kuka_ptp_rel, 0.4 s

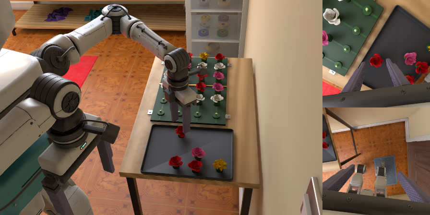R joints 118 19 -87 99 -62 97 -98, 371 -33 301, 0 0 -100, 0 -100 0, 128. L joints 26 88 -34 113 85 -83 83, 355 443 66, 1 0 -100, 85 -53 1, 60. Torso joints 308. Base. Camera 730 -325 889, -38 65 -66, 89 44 -7

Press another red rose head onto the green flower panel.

L: PTP_REL {A1 -2.34, A2 -2.05, A3 -2.04, A4 -1.39, A5 -3.33, A6 3.38, A7 0.08}
